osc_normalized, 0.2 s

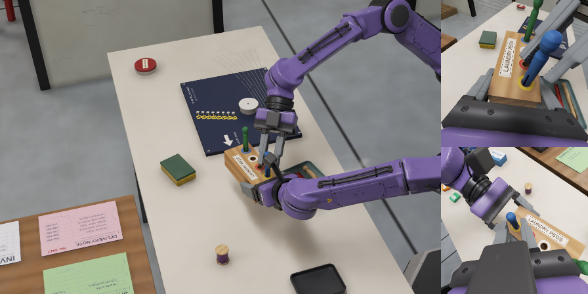R 674 -40 165, 38 63 -67, 85 -52 -1, 25. L 698 -38 104, 21 -86 -47, -97 -23 -1, 74. Camera 1052 1224 1345, -15 -74 -65, -97 24 -5

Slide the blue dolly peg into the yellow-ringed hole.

[-0.001, -0.003, 0.004, 0.000, 0.000, 0.000, 0.46, 0.004, -0.002, -0.001, -0.004, 0.004, 0.000, -0.36]
